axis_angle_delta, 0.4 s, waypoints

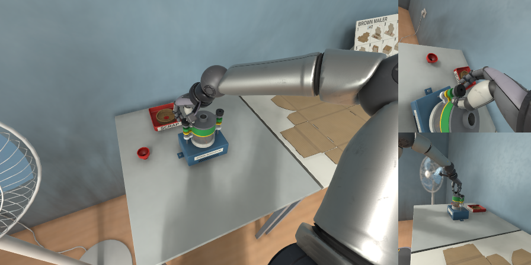R 530 -152 171, 0 0 -100, 90 45 0, 33, tips 12 16 104, 20 62 106, 5 62 105, -8 34 55. Base. Head -22 48. Camera 124 -32 580, 62 -26 -74, -38 -92 0

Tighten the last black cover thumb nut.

position: 0.0 0.0 -0.1; rotation: -0.84 -0.28 -0.47 0.2; gripper: 1.8; thumb: 0.0 0.8 0.0; index: 0.0 -0.7 -0.1; middle: 0.0 -0.9 0.0; ring: 0.0 0.0 0.0
base: 0.0 0.0 0.0
head: 0.1 0.0
